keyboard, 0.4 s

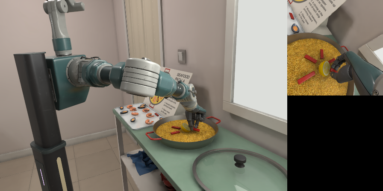R 202 420 886, -1 100 1, 63 0 78, 8, tips 14 35 124, 23 58 125, 6 58 125, -10 43 56, -22 42 51. Base. Camera 475, -2 27 96, 100 7 0

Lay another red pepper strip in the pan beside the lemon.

> f13 x8
